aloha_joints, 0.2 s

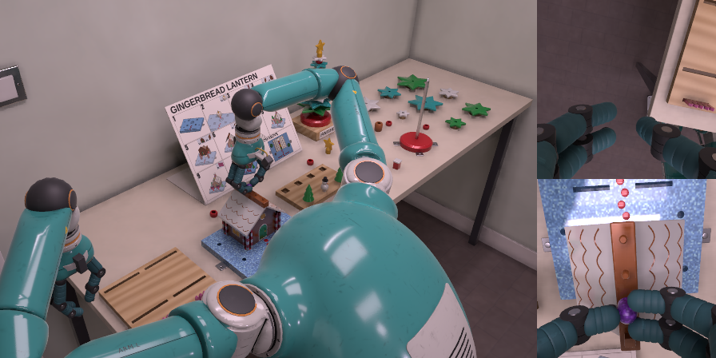R joints 130 80 -71 129 116 -94 -1, 383 -174 159, 0 0 -100, 17 99 0, 5, tips 0 -13 129, 12 9 131, -12 8 131. L joints 133 108 -71 125 -61 103 -39, 372 328 204, 1 -1 -100, 0 -100 1, 15, tips 0 16 145, 12 -16 147, -12 -16 147. Torso joints 331. Base. Camera -289 640 937, 49 -65 -58, -80 -60 0
[2.314, 1.882, -1.246, 2.179, -1.064, 1.805, -0.687, 0.12, 0.000, 0.016, 0.145, 0.012, -0.016, 0.147, -0.012, -0.016, 0.147, 2.277, 1.399, -1.231, 2.248, 2.019, -1.648, -0.009, 0.04, 0.000, -0.013, 0.129, 0.012, 0.009, 0.131, -0.012, 0.008, 0.131, 0.331, 0.000, 0.000, 0.000]

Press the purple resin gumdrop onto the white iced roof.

[2.314, 1.882, -1.246, 2.179, -1.064, 1.805, -0.686, 0.12, 0.000, 0.016, 0.145, 0.012, -0.016, 0.147, -0.012, -0.016, 0.147, 2.264, 1.400, -1.235, 2.257, 2.005, -1.637, -0.007, 0.00, 0.000, -0.010, 0.128, 0.012, 0.006, 0.129, -0.012, 0.006, 0.130, 0.331, 0.000, 0.000, 0.000]
